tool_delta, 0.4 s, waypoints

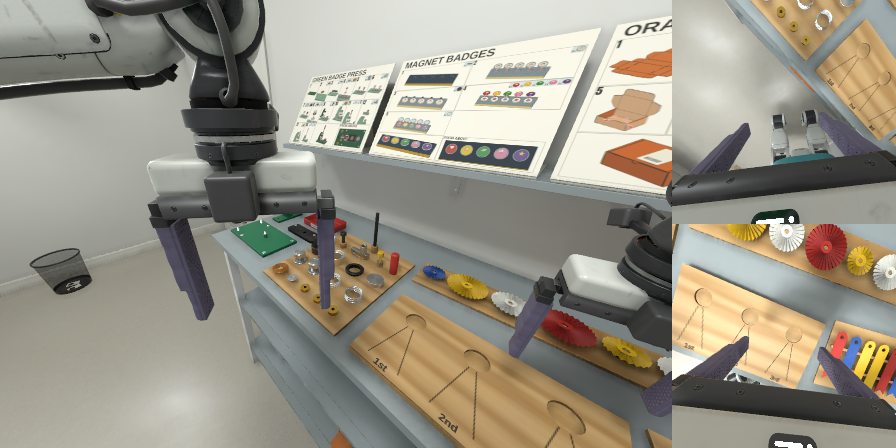R 331 313 187, 5 99 9, 86 0 -52, 128. L -83 197 200, 0 100 0, 99 0 12, 128. Base. Head -7 26. Camera 445, 0 44 90, 100 0 0

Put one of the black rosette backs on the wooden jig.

R500500500500500500500 L500500500500500500500 B541496391
